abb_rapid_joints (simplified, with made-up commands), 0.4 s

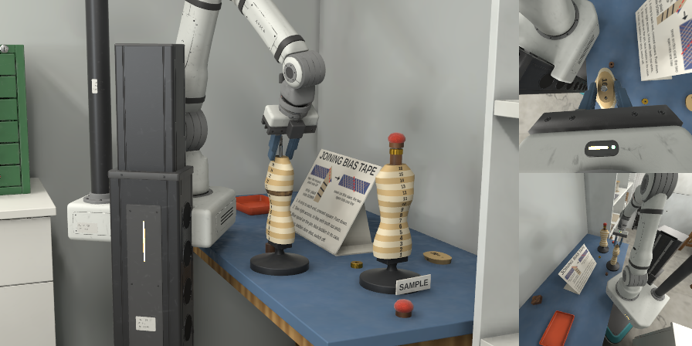R joints 125 13 121 12 77 16, -81 -279 263, 45 28 -85, 54 -84 0, 32. Torso joints 486. Base. Camera -1707 -550 495, 97 19 -17, 19 -98 1
MoveAbsJ [125.1,12.5,120.8,12.1,77.0,16.4], v10, fine, tool0;
g_MoveTo 32.1;
Set_torso [485.9];
Set_base [0.0,0.0,0.0];

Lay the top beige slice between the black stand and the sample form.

MoveAbsJ [125.2,12.0,120.5,12.0,77.8,16.5], v10, fine, tool0;
g_MoveTo 0.2;
Set_base [0.2,0.0,0.0];
